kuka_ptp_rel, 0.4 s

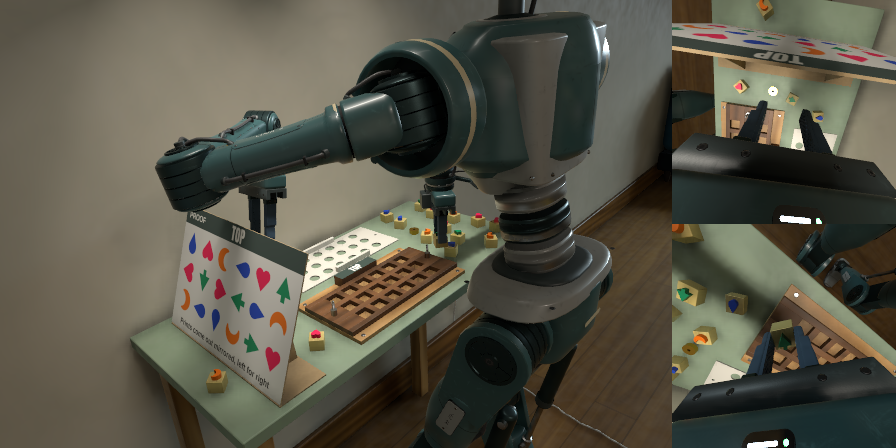R joints 53 50 -92 130 -128 82 36, 272 -159 96, 0 1 -100, -73 68 1, 28. L joints 73 46 -80 106 75 -103 -37, 428 236 219, -7 22 -97, 99 -10 -9, 46. Torso joints 460. Base. Camera -373 764 628, 68 -62 -40, -70 -71 -9

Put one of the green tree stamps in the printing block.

R: PTP_REL {A1 -1.52, A2 -7.92, A3 3.87, A4 -4.79, A5 0.70, A6 4.24, A7 16.49}
R: GRIP(26.3)
L: PTP_REL {A1 -4.02, A2 -12.03, A3 -9.34, A4 -13.37, A5 -7.89, A6 3.39, A7 -7.28}
